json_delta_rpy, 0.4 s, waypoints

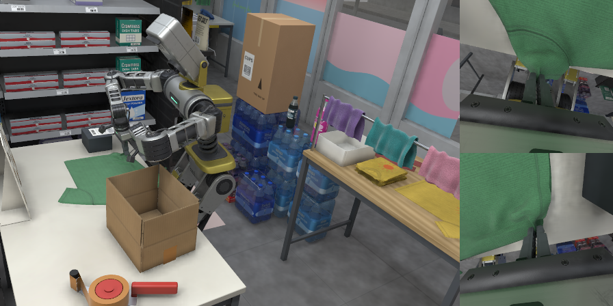R 273 -147 25, -16 -1 -99, 9 -100 0, 4. L 194 89 55, -44 -4 -90, 9 -100 0, 4. Base. Camera 700 1537 956, -44 -77 -46, -89 44 12

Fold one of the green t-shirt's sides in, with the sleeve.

{"right": {"position": {"x": 12.9, "y": 2.9, "z": 7.9}, "rotation": {"roll": -1.0, "pitch": 14.5, "yaw": -0.2}, "grip": 0.06}, "left": {"position": {"x": 34.5, "y": 0.3, "z": 25.6}, "rotation": {"roll": -0.7, "pitch": 7.9, "yaw": -0.3}, "grip": 0.05}}
